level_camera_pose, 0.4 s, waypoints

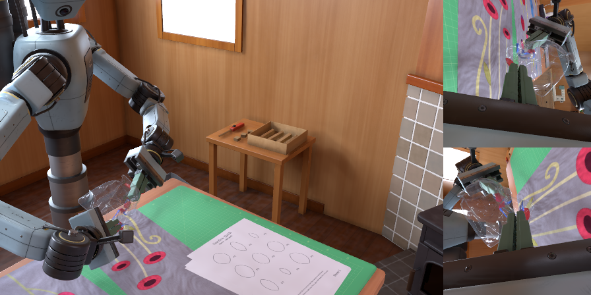R -235 585 856, 18 34 92, 41 83 -38, 2. L -211 581 984, -17 29 -94, -51 -84 -17, 2. Camera 661, 0 42 91, 100 -1 0
R441646464518534592541583462002 L447645496483529406449416483002

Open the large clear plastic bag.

R441646465517536592530587460000 L447645496484531406459411478000
